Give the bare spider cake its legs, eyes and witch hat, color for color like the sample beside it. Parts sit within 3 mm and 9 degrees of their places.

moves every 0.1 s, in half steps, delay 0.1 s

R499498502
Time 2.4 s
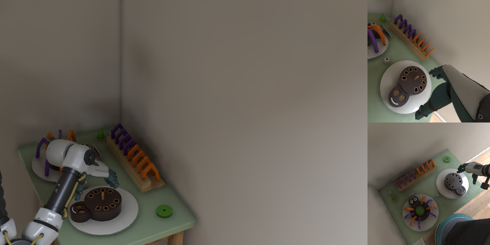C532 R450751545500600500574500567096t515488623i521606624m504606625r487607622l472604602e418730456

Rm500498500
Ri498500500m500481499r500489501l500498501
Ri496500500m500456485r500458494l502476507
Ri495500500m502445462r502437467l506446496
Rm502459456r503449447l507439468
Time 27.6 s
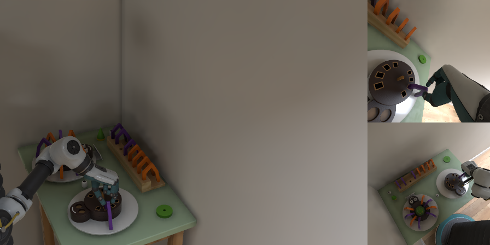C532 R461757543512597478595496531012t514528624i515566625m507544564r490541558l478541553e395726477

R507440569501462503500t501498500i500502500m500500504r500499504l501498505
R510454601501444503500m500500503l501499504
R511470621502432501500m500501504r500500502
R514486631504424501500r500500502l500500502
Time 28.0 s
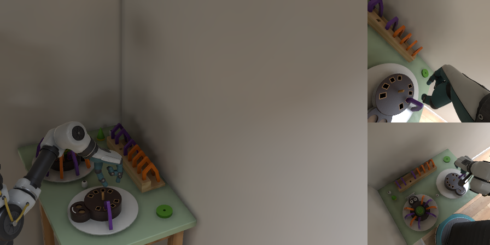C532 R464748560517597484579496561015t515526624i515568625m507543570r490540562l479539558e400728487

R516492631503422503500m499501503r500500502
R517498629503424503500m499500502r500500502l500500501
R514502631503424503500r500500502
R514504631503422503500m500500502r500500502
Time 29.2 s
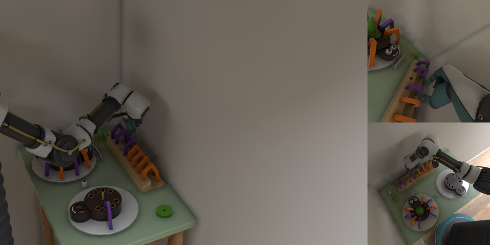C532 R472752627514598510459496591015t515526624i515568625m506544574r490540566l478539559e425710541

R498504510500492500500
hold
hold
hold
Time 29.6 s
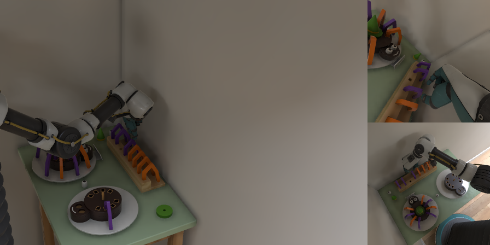C532 R473754630513598511454496589015t515526624i515568625m506544574r490540566l478539559e426706546

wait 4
R498496495
hold
R497496497
hold
hold
R499504497t500505500i500495500
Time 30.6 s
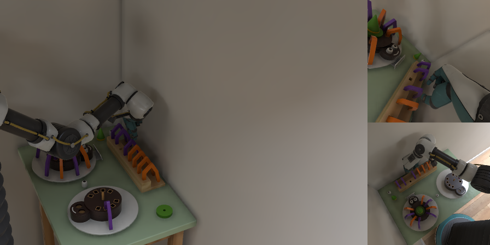C532 R473754629513598511454496589015t515526624i515568625m506544574r490540566l478539559e426706545

R499512496
R499520496501498498500i500495500
R497522497t500501500i500499500m500500499r500500499
R496518499t500499500i500499500m500499500r500500501
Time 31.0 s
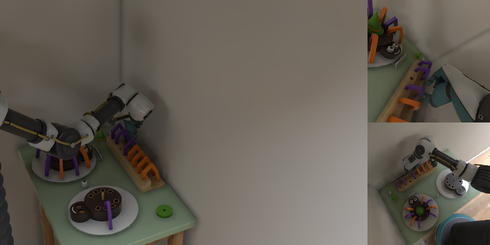C532 R473757629514598511454497588008t515530624i515563625m506544575r490540566l478539559e426706545

R496510499t500501500i500498500m500500499r500500499
R498504499i500499500m500500501r500500501
hold
hold
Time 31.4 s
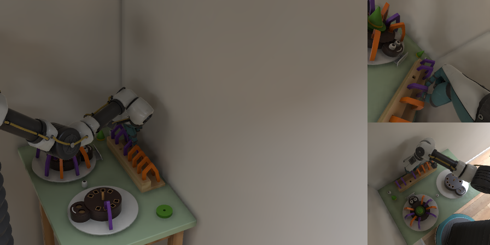C532 R473760629514598511453496588007t515531624i516562626m506544574r490540566l479539559e426706546

hold
R496496499t499505500i500495500m500500499
R496498499
Rt500505500i501494500
Rt501505500i501494500
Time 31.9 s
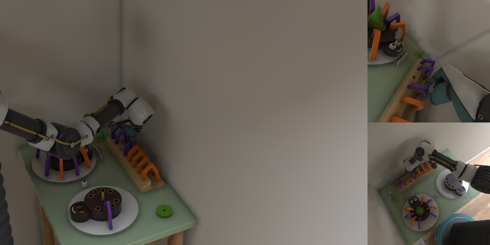C532 R473760629514598511453496588001t515535624i516558626m506544574r490540566l479539559e426706546

Rt501502499i501497499r500500499
R498494499t501506498i501493497m500500499r500500498l500500499
R497476497t501511496i502489495m500500497r500500497l501500497
R498450495r500500497
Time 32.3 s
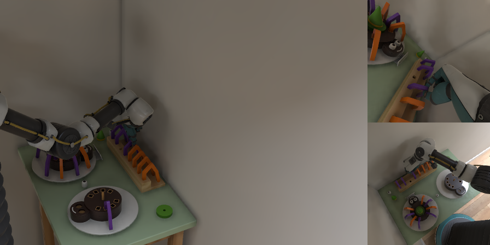C532 R473760629514598511453496588000t515536624i516557625m506544573r490540565l478539559e426706546

R496416488500496500500t501512496m500500497r500500497l501501497
R492392476499492502500m500500497r500500497
R487384447499482502500m500500497r500500497l500500498
R482394415499472502500i501489496m500500497r500500497l500500498
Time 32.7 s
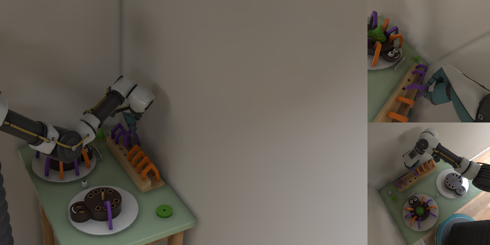C532 R472740624513598512448496586000t515537624i517557625m506544569r490540561l479540555e429707540

R476434385500460500500
R472476366499454502500m500500497r500501497l500501498
R471520362499452502500
R472546366499454504500
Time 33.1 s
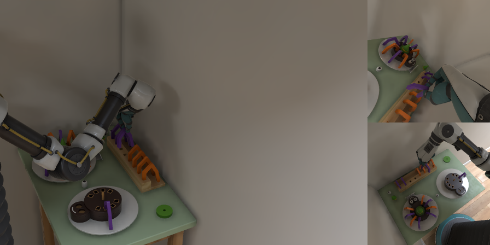C532 R468733603510598515429496570000t515537624i516556625m506544566r490540558l479541553e436709524

R473566382499458502500m500500497r500501499l500501498
R477574398499464502500
R482570426499472502500
R488556451497482501500m500501499r499501499
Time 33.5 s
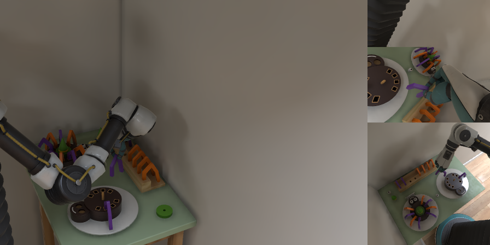C532 R463746580505598517413496549000t515537624i516556625m506544563r490541557l478542551e441708499

R492536476
R495520490
R498508499500498500500
R498502499
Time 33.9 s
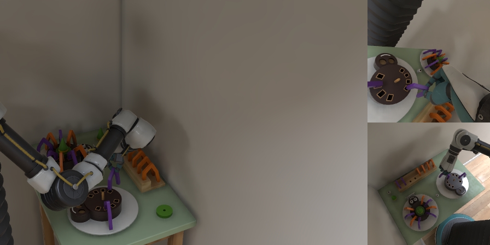C532 R462753576504599517410496544000t515537624i516556625m506545563r490542556l478542551e440708495

R498498499500500500500
R498496499
hold
hold
hold
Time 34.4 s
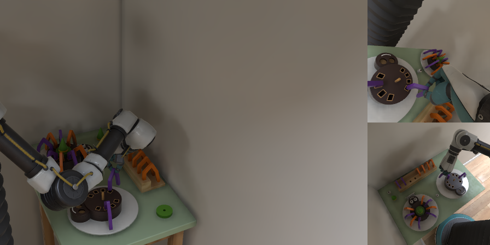C532 R462753576504599517410496543000t515537624i516556625m506545563r490542556l478542551e440709495

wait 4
R497498501
hold
hold
hold
R499500504
R498504506500502500500
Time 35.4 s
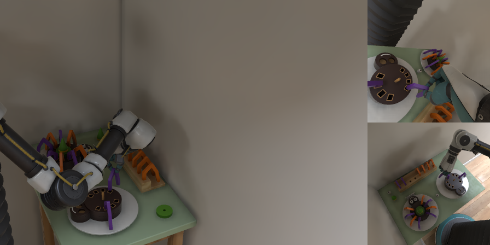C532 R462753576504599517410496543000t515537624i516556625m506545563r490542556l478542551e440709495

R496508505
R497512503
R498516499
R498518499
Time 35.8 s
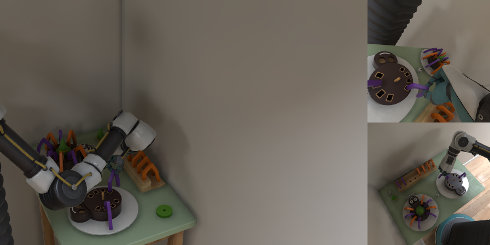C532 R462756577504599517410496544000t515537624i516556625m506545563r490542556l478542551e438710496

R496518499499500497500
R496516499
R498510499
hold
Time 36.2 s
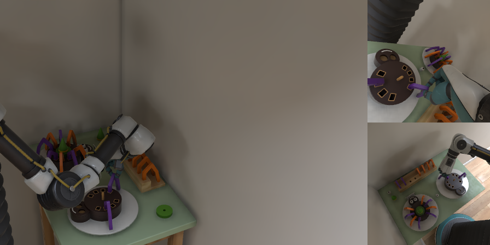C532 R462760576505599516410497544000t515537624i516556625m506545563r490542556l478542551e437712497

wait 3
Rt501506498i501495498
R497496501t500499500i500499500
Rt500498500i500502500
R497492501t500496500i499504500
R497480501t500491500i499510500m500500502r500499502l500499501
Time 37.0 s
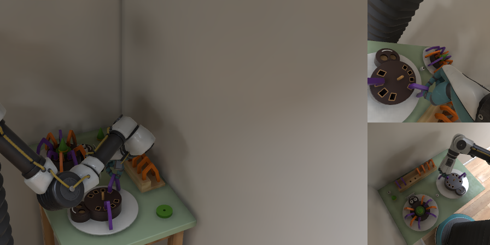C532 R462760576505599516410497544003t515534624i516559625m506545563r490542556l478542551e437712497

R502464505502504501500t500491500i499510500m500497504r501497503l501497503
R522452523505518498500t500494500m500500505r500499506l501498505
R543450545508532495500i500502500m500498505r500500504
R561466567511546493500m500500507r500499503l500500502
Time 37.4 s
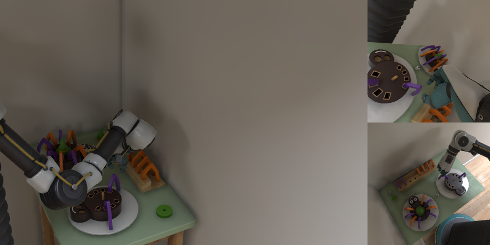C532 R467752581508598518416497554015t515526624i515568625m507544568r490540561l479539555e440709497

R571484581513554492500r500500502l500500503
R570498583512556490500m500501504r500500502
R568504578511552487500r500500502l500500503
R552508561509542488500r500500502
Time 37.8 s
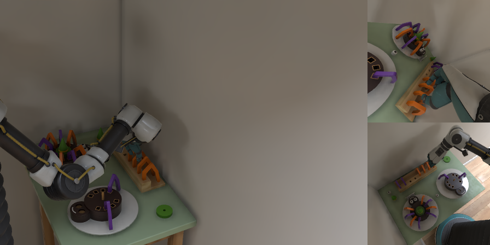C532 R479751595519596521437496577015t515526624i515568625m507543573r490540564l478539558e438710505

R537510543508532490500r500500502
R521510525505518493500
R510508512501510496500
hold
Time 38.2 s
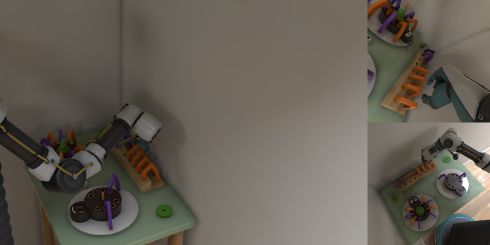C532 R487753603527594520452495588015t515526624i515568625m507543574r490540566l478539559e435713514

hold
hold
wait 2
R498504499t500504500i500495500
R498514499
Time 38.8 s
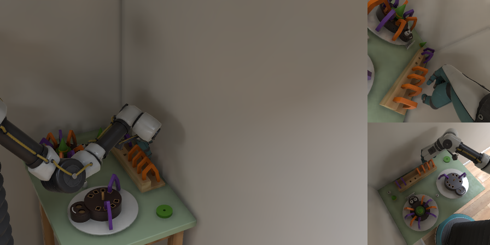C532 R487754603528594520453495588015t515526624i515568625m507543574r490540566l478539559e434713515

R498522499500502500500t500504500
R498524499t500501500
R498520499i500499500r500500499
R498510499i500498500r500501500
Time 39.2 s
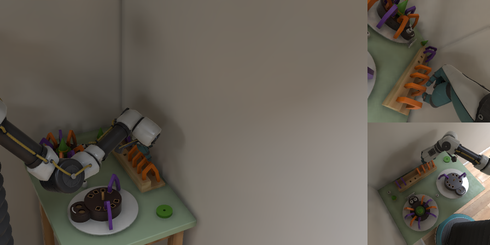C532 R488759603528594520454495589009t515529624i515563625m507544574r490540566l478539559e433714516

R498502499r500500499
Rt500501500r500500501
Rt500502500i500501500
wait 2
R496498499t500504500i500495500
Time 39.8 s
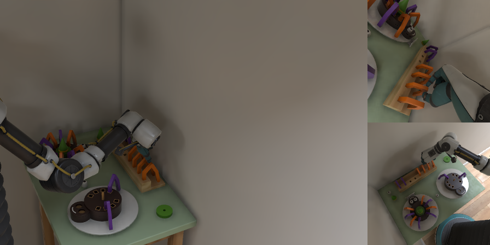C532 R488760603528594520454495589007t515531624i516562625m507544574r490540566l478539559e433714516

Rm500500501
Rt500504500i500495500
Rt500504500i501494500
Rt500504500i501494500
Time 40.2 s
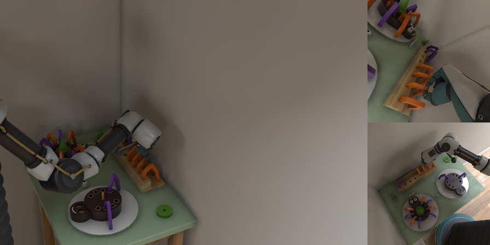C532 R488760603528594520454495589001t515535624i516558626m507544574r490540566l478539559e433714516

R498494499t501502499i501496498m500500499
R498476499t501507497i501493496m500500497r500500498l501500499
R498452499t501512496i502489495r500500497l501500497
R496416494501502498500i502490496m500500497
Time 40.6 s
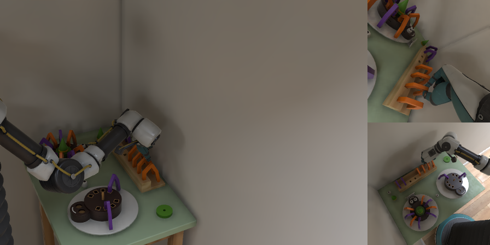C532 R488758603528594520454495589000t515535624i516556625m507544573r490540565l479539559e433714516

R492390487500508500500m500500497r500500497
R485388460500524500500t501510497m500500497r500500497l501500498
R475408434500540500500m500500497l501501498
R467442416500552500500m500500497r500500497l500501498
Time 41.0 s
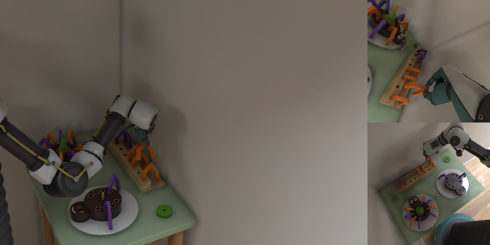C532 R486738598530594516464496593000t515536624i517556625m507544569r490540562l479539555e437711508

R463470408500558500500
R463498404500562500500m500500497r500501497l500500498
R461512403500564500500
R458528398499568502500m500500497r500501498l500501498
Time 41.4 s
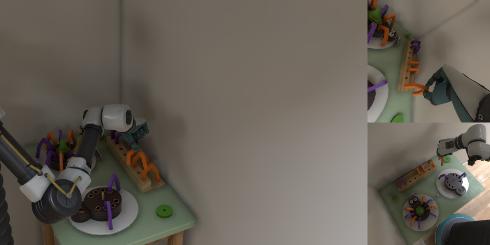C532 R480734579535594503502495600000t515536624i517556625m507544566r490540559l479540553e437708483

R458540391500572500500
R462554393500570500500
R465562402500564500500t502510497m500501499r499501499l500501499
R473564428499548502500
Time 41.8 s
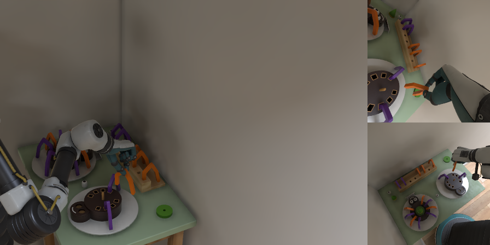C532 R472742557532594489547494588000t515536624i517556625m507544563r490541557l478541552e428707465

R484558456497530501500
R492542480r500502499
R498526495498506499500
R499510502
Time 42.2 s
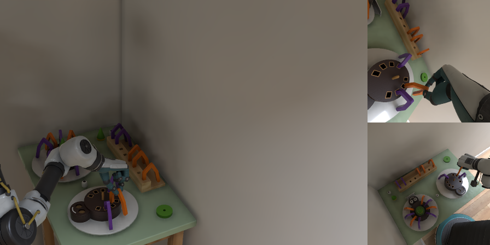C532 R469752548529594482563495578000t516536624i517556625m507545563r490543556l478542551e414713462

hold
hold
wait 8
R499498504
hold
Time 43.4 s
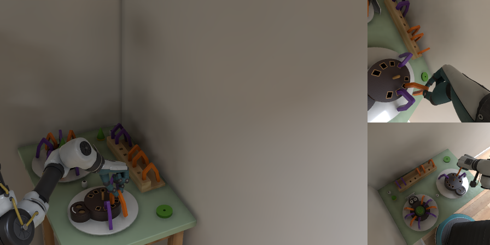C532 R469753548529594482563495577000t516536624i517556625m507545563r490543556l478542551e413714463

hold
hold
R501502503498502499500
R503506503496506501500
R501510504
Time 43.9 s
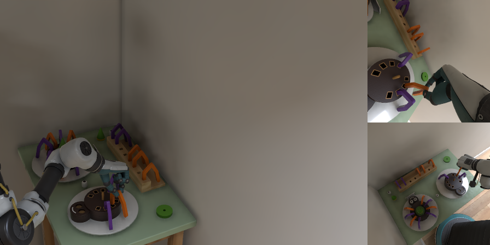C532 R470754548529594481564496577000t516536624i517556625m507545563r490543556l478542551e412715464

R499512504
R497516501
R497520501
R497520503
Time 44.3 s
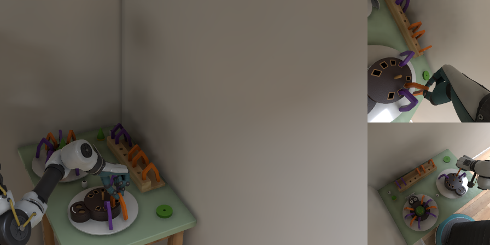C532 R470757548528594479565497576000t516536624i517556625m507545563r490543556l478542551e410718466

R499518504
hold
hold
hold
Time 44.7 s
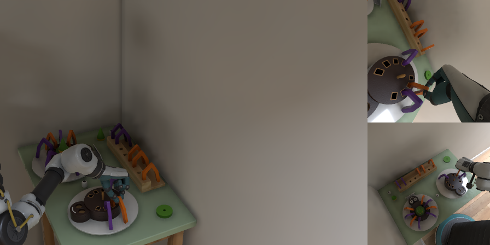C532 R470760548529594480565497576000t516536624i517556625m507545563r490543556l478542551e407719467

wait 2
Rt501505498i500495498
Rt499500500i500499500
Rt500498500i500502500
R499494502t500496500i500504500
R499478504t500491500i499510500m500500502r500499502l500499501
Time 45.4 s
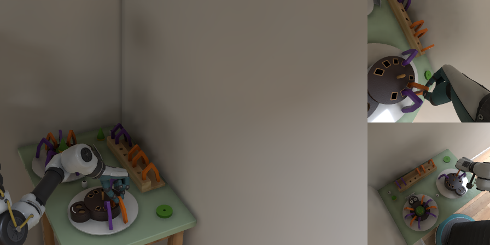C532 R470760548529594480565497576002t515534624i517557625m507545563r490543556l478542551e407719467

R496460511500496500500i499510500m500500504r500496504l501497503
R494444540500488500500t500495500i499507500m500499504r500499505l500499504
R491442573499476497500i499502500m500499507r500499503l500499503
R487454608499466497500m499499507r500501505l500501504
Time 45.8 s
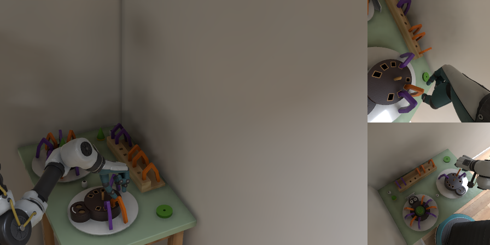C532 R469752553530594481561497579015t515526624i516568625m507544567r490541560l478540554e409721473

R482472627499460497500l501499504
R481484634499458497500l501499504
R481492634499458497500m500500502r500500502
R483496634501456496500
